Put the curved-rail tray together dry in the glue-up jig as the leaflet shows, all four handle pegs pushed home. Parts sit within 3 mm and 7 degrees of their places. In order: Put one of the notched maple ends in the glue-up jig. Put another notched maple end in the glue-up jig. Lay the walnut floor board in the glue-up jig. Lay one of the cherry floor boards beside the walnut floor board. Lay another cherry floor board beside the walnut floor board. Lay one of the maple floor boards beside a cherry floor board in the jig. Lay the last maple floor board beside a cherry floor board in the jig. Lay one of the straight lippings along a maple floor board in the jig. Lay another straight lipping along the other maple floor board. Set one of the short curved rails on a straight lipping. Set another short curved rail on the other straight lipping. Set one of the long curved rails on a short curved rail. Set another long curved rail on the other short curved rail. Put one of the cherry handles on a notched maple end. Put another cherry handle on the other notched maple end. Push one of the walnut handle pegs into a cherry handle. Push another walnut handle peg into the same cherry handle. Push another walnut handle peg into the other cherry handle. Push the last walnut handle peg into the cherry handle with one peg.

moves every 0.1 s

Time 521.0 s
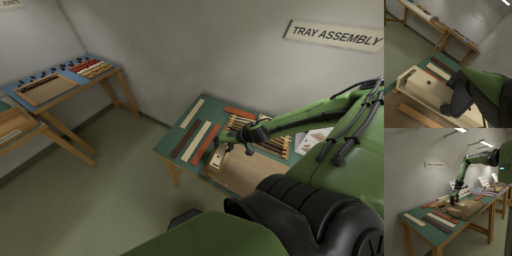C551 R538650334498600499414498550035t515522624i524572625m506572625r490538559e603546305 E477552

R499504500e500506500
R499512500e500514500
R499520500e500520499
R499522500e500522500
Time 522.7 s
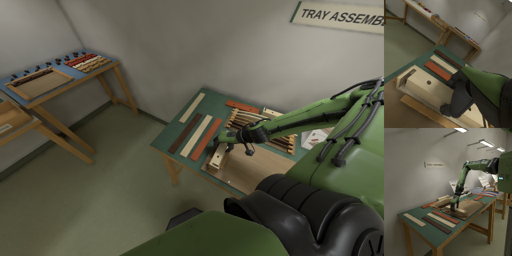C551 R537649334497600499414498550035t515521624i524571625m506571625r490538559e603546305 E477552

hold
hold
R500501500t502523494i499489498m500489497
Rt501509498i500496499m500496499
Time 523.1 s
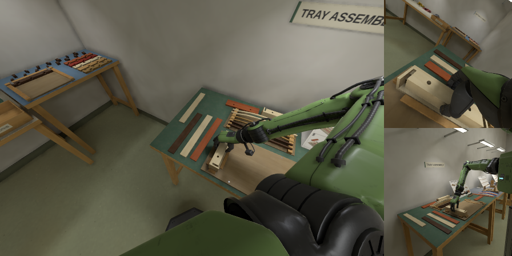C551 R538649335498600499414498550035t515521624i524571625m506572625r490538559e603546305 E477552

Rt500499500i500501500m500501500
Rt500498500i500502500m500502500
Rt500498500i500503500m500503500
Rt500497500i500504500m500504500
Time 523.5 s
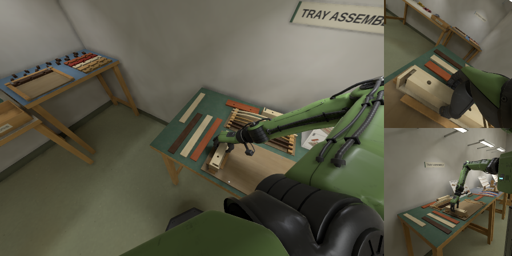C551 R538650334498600499414498550040t515518624i524574625m506574625r490538559e603546305 E477552

Rt500493500i500507500m500507500r500501503
Rt500495500i500505500m500505500r500501504
Rr500501504
Rr500502504
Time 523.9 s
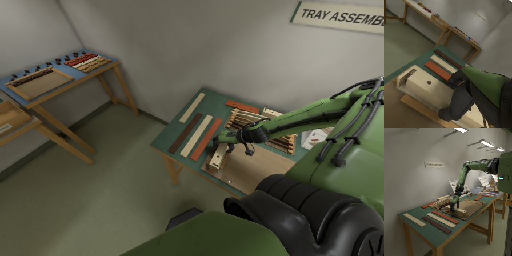C551 R538650334498600499414498550052t515513624i524580625m506580625r490539563e603546305 E477552

hold
Rr500501502
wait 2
R500499500t500501500
R500493500e501494499
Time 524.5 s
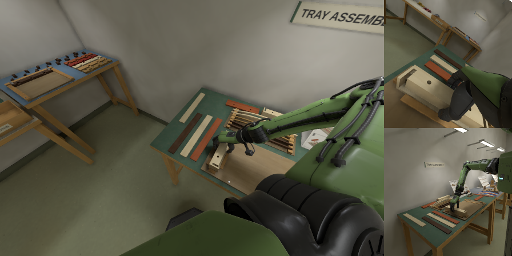C551 R538650334498600499414498550052t515513624i524580625m506580625r490540566e603546305 E477552

R500485500e501486499
R500477499e500479500
R500472499e499476501
R500472499e499476501
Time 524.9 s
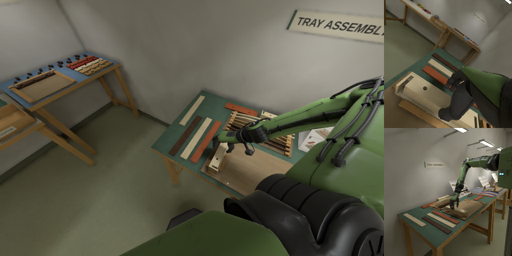C551 R537649335498600499414498550052t515513624i524580625m506580625r490540566e603544305 E477552

R501474499e500477500
R502474499e500478500
R502476499e501479499
R502481498e502481498
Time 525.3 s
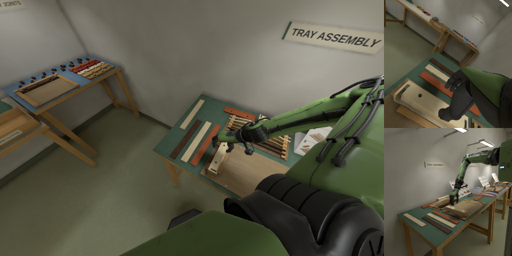C551 R537649335497600500414498550052t515513624i524580625m506580625r490540566e603545305 E477552

hold
R501498500
hold
hold
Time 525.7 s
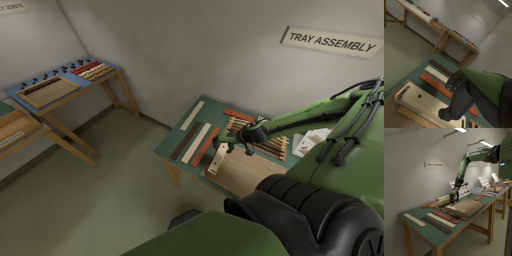C551 R538650334498600499414498550052t515513624i524580625m506580625r490540566e603546305 E477552

hold
hold
B507500502
B519500504
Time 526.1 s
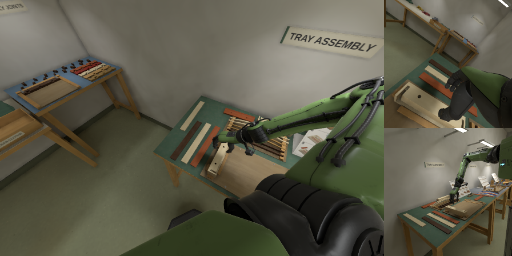C551 R538649335498600500414498550052t515513624i524580625m506580625r490540566e602546306 E477552

B533500508
R498502504499500500500 B545501512
B554501515
B559501514
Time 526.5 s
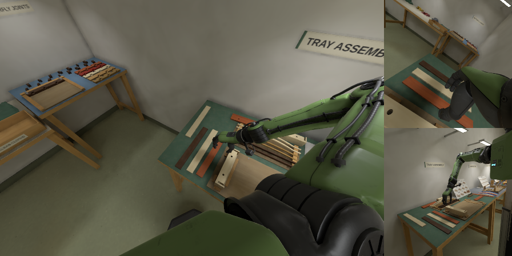C551 R538650334497600499414498550052t515513624i524580625m506580625r490540566e603546305 E477552

B560501513
B557501513
B550501511
B539500508
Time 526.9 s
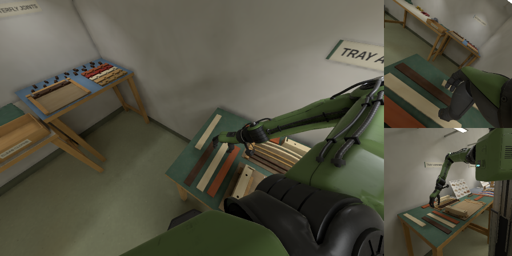C551 R538650334498600499414498550052t515513624i524580625m506580625r490540566e603546304 E477552

B526500505
B511500503
hold
hold
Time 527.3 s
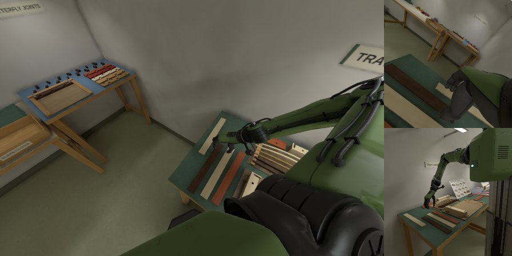C551 R538650334498600499414499550052t515513624i524580625m506580625r490540566e603545304 E477551

hold
R499500502
hold
hold
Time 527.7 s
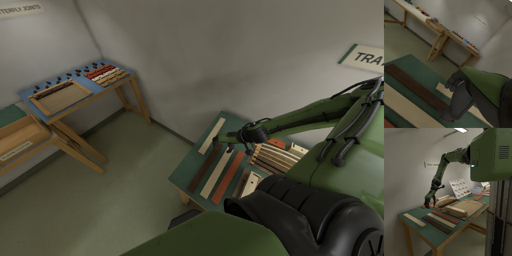C551 R538650334497600499414498550052t515513624i524580625m506580625r490540566e603546304 E477552

hold
R509503506500505499500
R519508516499511499500
R527511521498515499500
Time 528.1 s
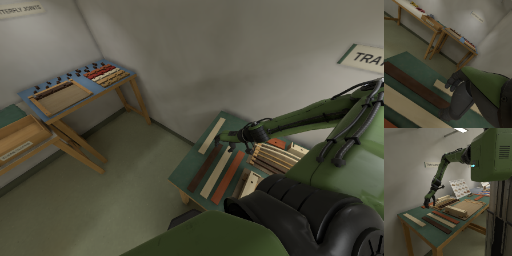C551 R540651337498600499416499555052t515513624i524580625m506580625r490540566e604547304 E477552

R532512523498516499500
R535512522499517498500
R537511521499518498500
R539510520499518499500
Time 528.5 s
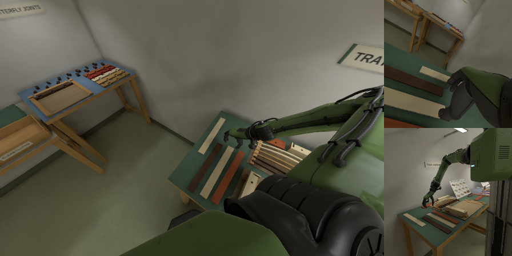C551 R556656347499600496435502576052t515513624i524580625m506580625r490540566e606549302 E477552

R541510519499518499500
R542510517500518499500
R544509515500518499500
R546508513500517499500
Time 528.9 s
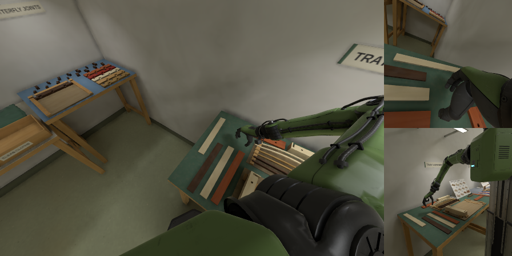C551 R575660355499600496457504590052t515513624i524580625m506580625r490540566e608553298 E477552

R547507511500517499500
R548507508500518499500
R550506506500518499500
R551504504501517499500
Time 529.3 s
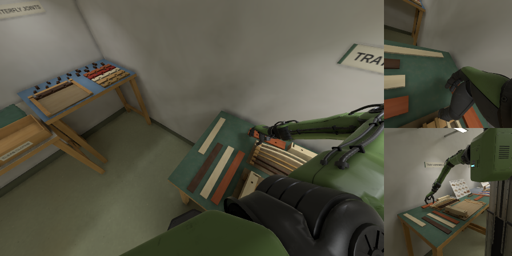C551 R596663358498600496483504598052t515513624i524580625m506580625r490540566e610556294 E477552

R551503501501516499500
R551502498501516499500
R551501496501516499500
R550500493501515499500
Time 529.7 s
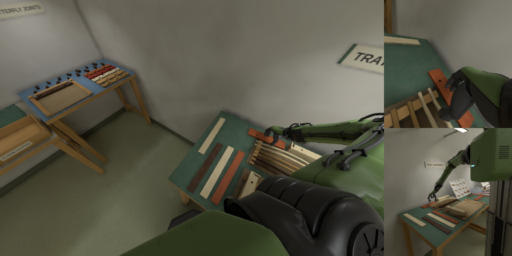C551 R618664358498600498507503600052t515513624i524580625m506580625r490540566e612559290 E477552

R550499490501514499500
R549498488501514499500
R549497486501514499500
R548495484501514499500
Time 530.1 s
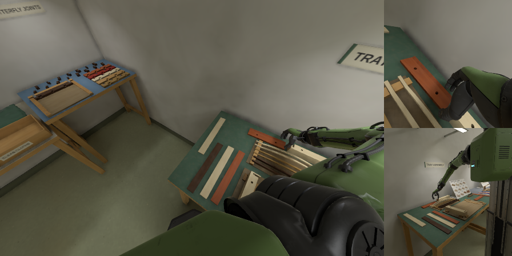C551 R640663353499600499528501596052t515513624i524580625m506580625r490540566e614562285 E477552

R547494481501513499500
R546494479501512499500
R545493476501512498500
R543491475500512499500
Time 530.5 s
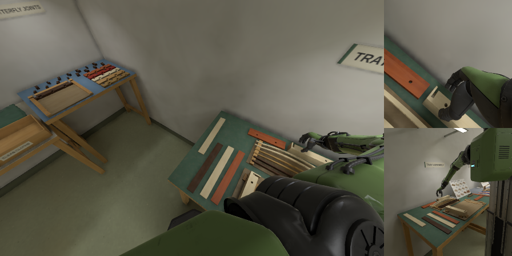C551 R660661345500600501545499589052t515513624i524580625m506580625r490540566e615565281 E477552

R540490474500511499500
R530492480501508499500
R518495487500505499500
R508498494
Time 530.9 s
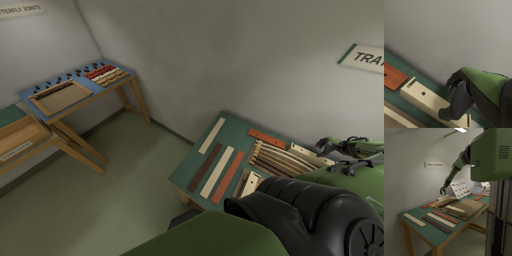C551 R673658336501600502556498583052t515513624i524580625m506580625r490540566e616566278 E477552

R502499499500501499500
hold
hold
hold
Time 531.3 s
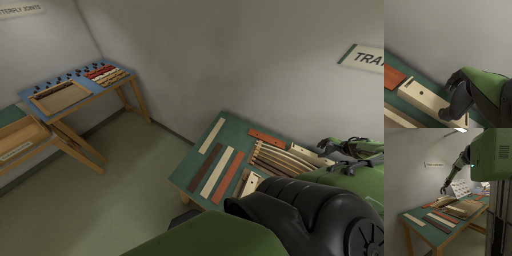C551 R674657336501600502557498582052t515513624i524580625m506580625r490540566e616566278 E477552

hold
R500502500
R500509500e500509500
R500517500e500517500
R500521500e500521500
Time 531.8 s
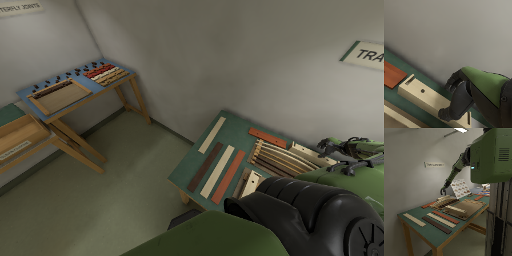C551 R674658335501600502557498582052t515513624i524580625m506580625r490540566e616566277 E477551

R500519501e500520500
R500512500e500514501
R500504500e500506500
hold
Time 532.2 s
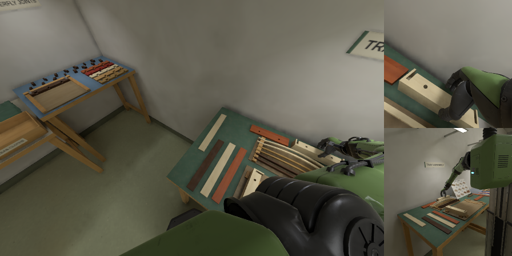C551 R674657336501600502557498582052t515513624i524580625m506580625r490540566e616566277 E477552

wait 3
R499500500
hold
hold
R499500500
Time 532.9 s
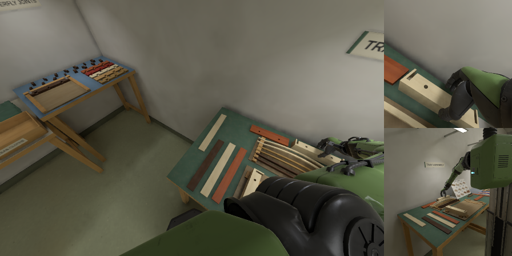C551 R674658336501600502557498582052t515513624i524580625m506580625r490540566e616566278 E477552

hold
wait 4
R499499500
hold
hold
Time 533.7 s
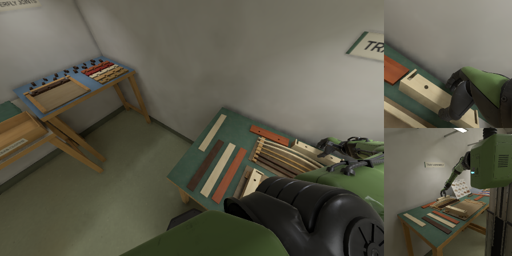C551 R674658336501600502557498582052t515513624i524580625m506580625r490540566e616566278 E477552

R500500500
hold
hold
R500505500e500506501
R500512500e500514501
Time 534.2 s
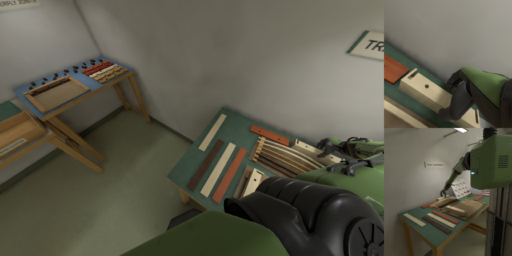C551 R674658336501600502557498582052t515513624i524580625m506580625r490540566e616565278 E477551

R500516501e500518501
R500514501e500515501
R500507500e500508501
Re500502500
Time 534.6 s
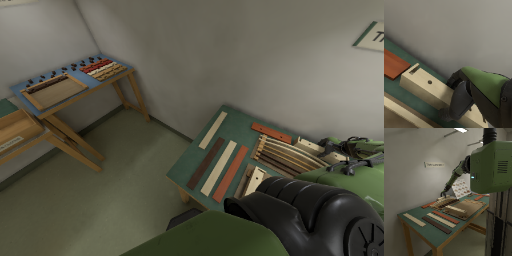C551 R674658336501600502557498582052t515513624i524580625m506580625r490540566e616566278 E477552

hold
hold
hold
Rt500503500i499496500m500497500
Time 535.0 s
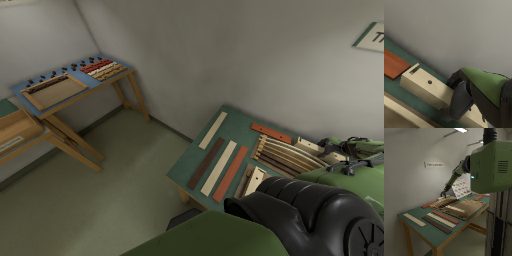C551 R674658336501600502557498582051t515513624i524580625m506580625r490540566e616566278 E477552

Rt500505500i499495500m500495500
Rt500505500i500495500m500495500
Rt500504500i500495500m500495500
Rt500504500i500495500m500495500
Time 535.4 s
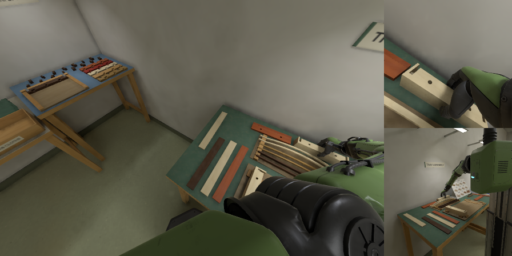C551 R674658336501600502557498582040t515519624i524574626m506574625r490540566e616566278 E477552

Rt500504500i500495500m500495500
Rt500502500i500498500m500498500
Rt501513498i499493499m500494498r500500498
Rt502524494i499488497m500489496r500500497
Rt503528492i498486496m500487495r500500497
Rr500500497
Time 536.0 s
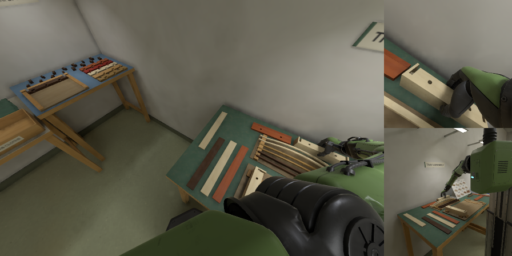C551 R674658336501600502557498582035t515521624i524572625m507572625r490540563e616566278 E477552

Rt502529491i498484496m499485495r500500497
Rr500500497
Rr500501497
hold
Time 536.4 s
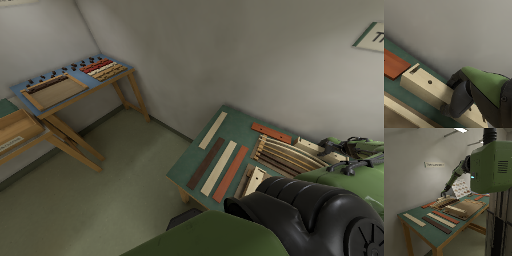C551 R674658336501600502557498582035t515522624i523572625m506572625r490541559e616566278 E477552

Rr500497500
hold
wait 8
R500498500
R500493500e500494500
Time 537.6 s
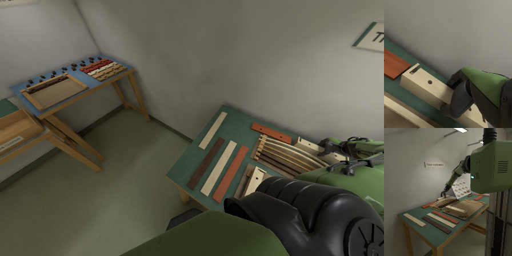C551 R674658336501600501557498582035t515522624i523572625m506572625r490538559e616566278 E477552

R500484500e500486500
R499476500e500479501
R498470499e500475503
R499469499e499475503
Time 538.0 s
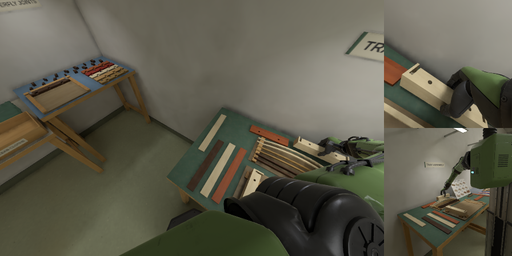C551 R674657336501600501557499582035t515522624i523572625m506572625r490538559e616566278 E477552

R499472499500500500500e500476502
R498474499e500477501
R498474499501500499500e500478501
R497475499e500478500
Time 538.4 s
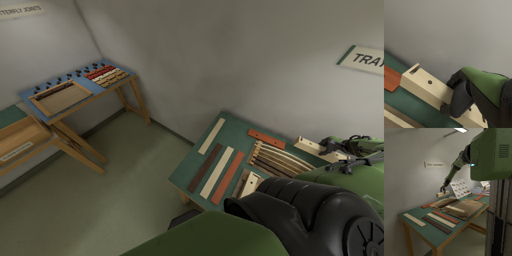C551 R674656336500600501556500583035t515522624i523572625m506572625r490538559e616565278 E477552

R497480498e500480498
R498487498e500486497
hold
hold
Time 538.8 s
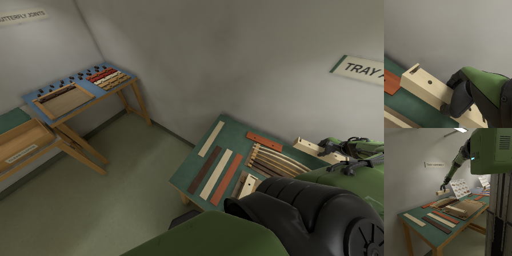C551 R674658336501600501556498583035t515522624i523572625m506572625r490538559e616566278 E477551

hold
hold
hold
R489501505499495500500
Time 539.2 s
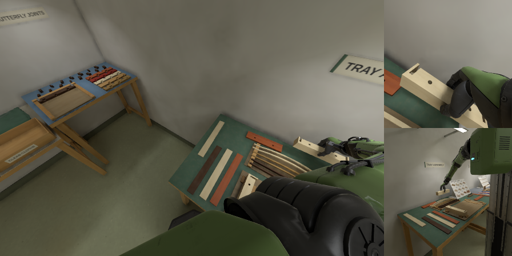C551 R674658336501600501556498583035t515522624i523572625m506572625r490538559e616566277 E477552

R478505511497489500500
R470507515497485500500
R467507514496484500500
R465507513496483500500
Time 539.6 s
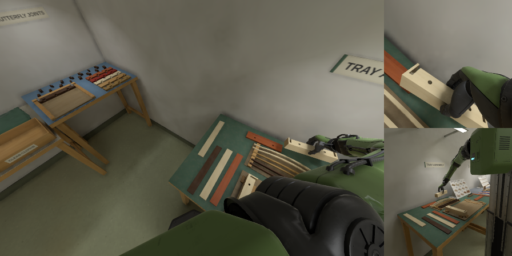C551 R664660340501600498542502591035t515522624i523572625m506572625r490538559e615565280 E477552

R465506511497482500500
R466505509497482501500
R467504508498483501500
R467503508498483501500
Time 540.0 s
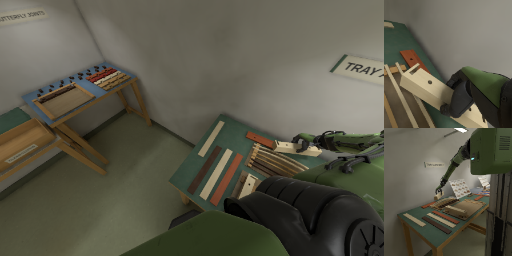C551 R648664345502600493514507599035t515522624i523572625m506572625r490538559e615564283 E477552

R467503507498482501500
R468502505498482501500
R469502503499482501500
R469501503500482501500
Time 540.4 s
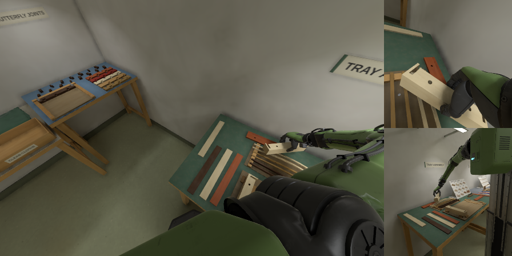C551 R634665347503600491487510599035t515522624i523572625m506572625r490538559e614562285 E477552

R469500502500482501500
R470499501500482502500
R470499500500482502500
R470499500501482502500
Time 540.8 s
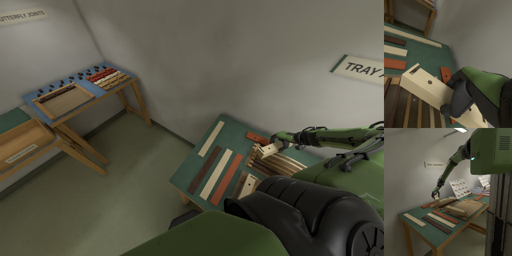C551 R621666348504600492460509591035t515522624i523572625m506572625r490538559e613561286 E477552

R471498499501483502500
R472497498501483502500
R472496497502482502500
R473496496503482502500
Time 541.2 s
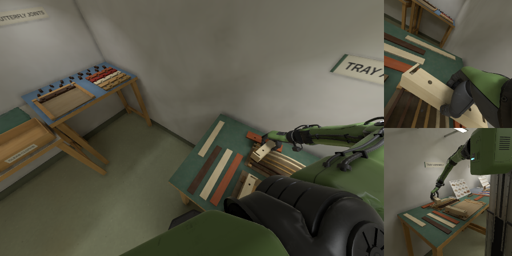C551 R610665347503600494440507580035t515522624i523572625m506572625r490538559e613560288 E477552

R473496496503483502500
R473495496503483503500
R475495496503484503500
R481496496502488503500
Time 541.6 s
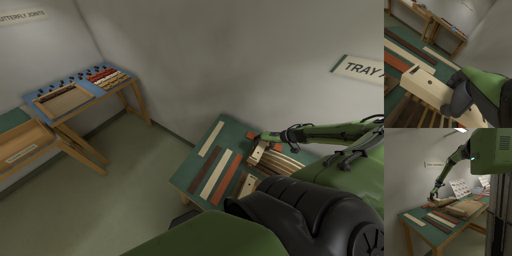C551 R598664346500600500420500560035t515522624i523572625m506572625r490538559e612559290 E477552

R488497497502492502500
R494498499501496501500
hold
R500499500
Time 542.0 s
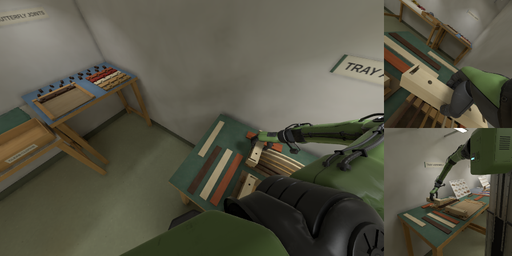C551 R594663345498600501415498553035t515522624i523572625m506572625r490538559e612559290 E477552

hold
hold
B496500500
B488500500
B479500499
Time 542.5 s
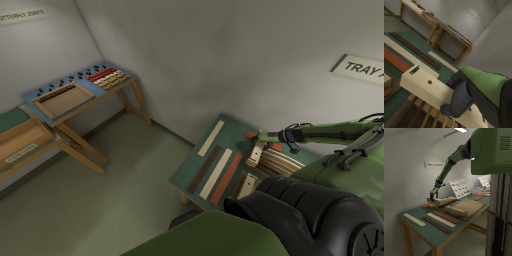C552 R595663344498600501416498554035t515522624i523572625m506572625r490538559e612559289 E477552

B470500498
B462500498
B455500498
B449500497
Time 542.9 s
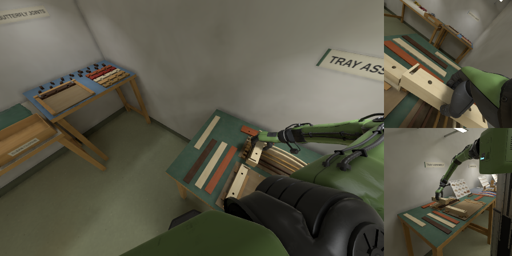C551 R594663345498600501416498554035t515522624i523572625m506572625r490538559e612559290 E477552

B443500497
B438500497
B434500496
B431500496
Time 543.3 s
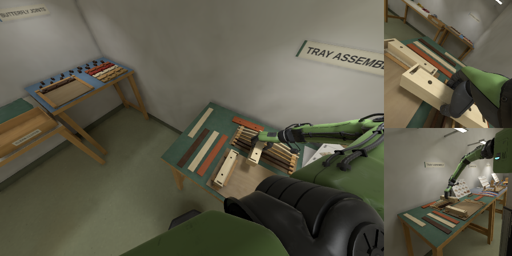C551 R594663345498600501416498554035t515522624i523572625m506572625r490538559e612559290 E477552

B430500496
B430500496
B430501496
B431500497
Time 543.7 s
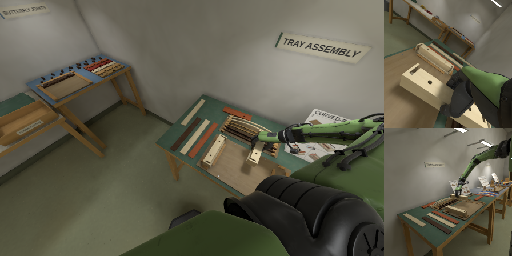C551 R594663345498600501416498554035t515522624i523572625m506572625r490538559e614559286 E477552

B434500499
B438500498
B443500497
B449500497
